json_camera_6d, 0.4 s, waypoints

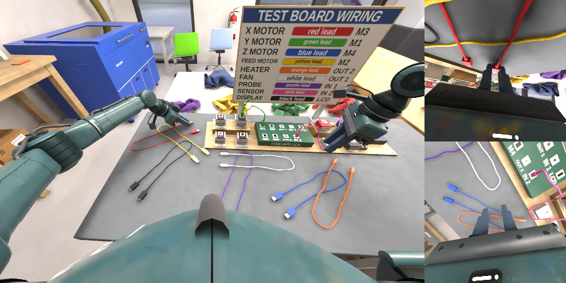R 352 8 438, -21 61 77, 41 -66 63, 28. L -121 -91 693, 60 31 74, -42 -67 61, 15. Base. Head 0 47. Camera 468, 0 -68 -73
{"right": {"position": [0.352, 0.008, 0.438], "rotation": [-0.887, -0.446, 0.116, 0.413, -0.657, 0.631], "gripper": 0.028}, "left": {"position": [-0.121, -0.091, 0.693], "rotation": [-0.687, 0.674, 0.272, -0.415, -0.671, 0.614], "gripper": 0.015}, "base": [0.000, 0.000, 0.000], "head": [-0.001, 0.820]}

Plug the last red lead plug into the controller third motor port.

{"right": {"position": [0.352, 0.007, 0.437], "rotation": [-0.892, -0.430, 0.136, 0.413, -0.659, 0.629], "gripper": 0.028}, "left": {"position": [-0.152, -0.132, 0.609], "rotation": [-0.888, 0.429, 0.164, -0.230, -0.724, 0.650], "gripper": 0.000}, "base": [0.000, 0.000, 0.000], "head": [0.001, 0.820]}
